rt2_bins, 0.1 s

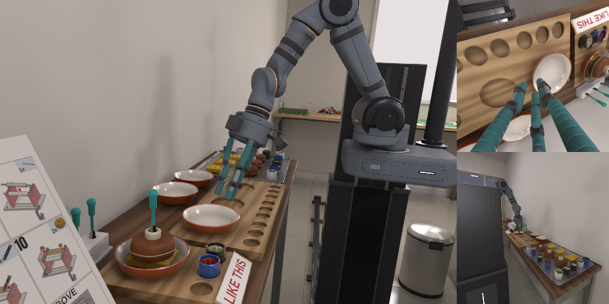R 378 -390 74, 34 -23 -91, 86 47 21, 27. Base. Camera 1154 -192 359, -94 -24 -22, -26 96 5

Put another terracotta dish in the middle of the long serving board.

0 115 116 129 128 128 128 196 128 128 128
